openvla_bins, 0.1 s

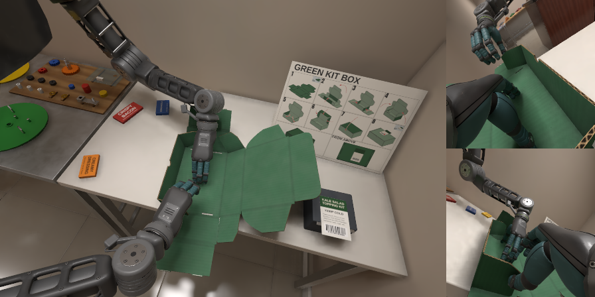R -110 141 604, 13 14 98, 35 -93 9, 49, tips 16 14 124, 21 78 125, 4 78 125, -13 79 122. L -79 61 756, -6 65 76, 11 -75 65, 96, tips 15 15 121, 21 -104 125, 4 -105 125, -12 -105 121. Base. Camera 1455, 7 -61 -79

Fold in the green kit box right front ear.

124 117 134 128 131 131 128 128 128 128 128 128 128 128 128 128 128 128 128 128 128 128 128 128 128 255 128 128 128 128 128 128 128 128 128 128 128 128 128 128 128
